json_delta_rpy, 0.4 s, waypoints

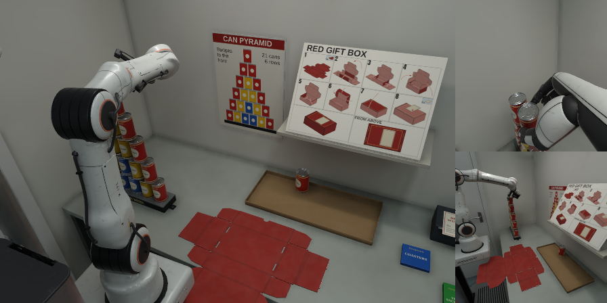R 506 350 474, -31 61 -73, 81 57 13, 35, tips 21 29 177, 21 106 178, 9 64 90, -14 61 80, -31 59 72. Base. Camera -332 -517 1011, 72 38 -58, 42 -90 -6

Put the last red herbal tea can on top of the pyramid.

{"arm": {"position": {"x": 4.7, "y": -5.6, "z": 0.1}, "grip": 0.30, "thumb": {"thumb_x": 0.0, "thumb_y": -6.0, "thumb_z": 0.0}, "index": {"index_x": 0.0, "index_y": 2.5, "index_z": 1.0}, "middle": {"middle_x": 0.0, "middle_y": -2.0, "middle_z": 14.4}, "ring": {"ring_x": 0.1, "ring_y": -5.6, "ring_z": 9.1}, "little": {"little_x": 1.0, "little_y": -3.5, "little_z": 10.7}}, "base": {"forward": 0.1, "left": 0.0, "turn_left": 0.0}}
